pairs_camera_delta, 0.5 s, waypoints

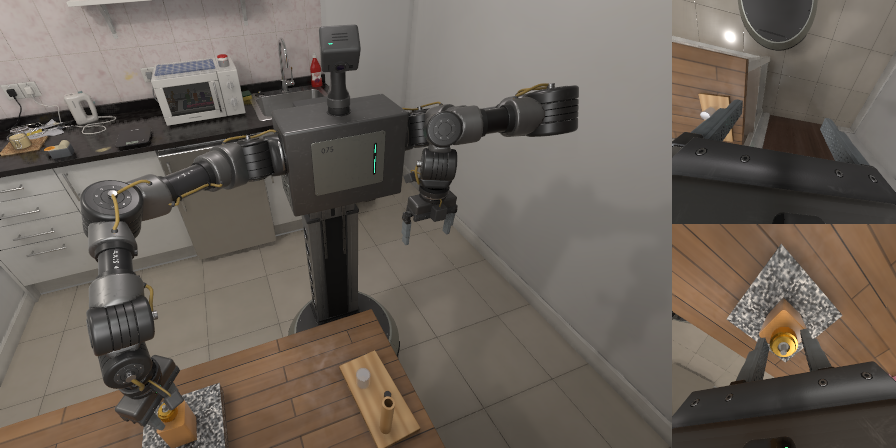R -354 390 723, 4 77 63, -25 62 -74, 46. L 239 27 915, 4 78 63, 95 -23 22, 110. Base. Camera 899, -4 -78 -63

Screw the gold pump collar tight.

R: position x=+1 y=+0 z=+0 rotation rx=-1.0 ry=-19.6 rz=-16.0 grip=-17 | L: position x=+0 y=+0 z=+0 | base forward=+0 left=+0 turn_left=+0.0
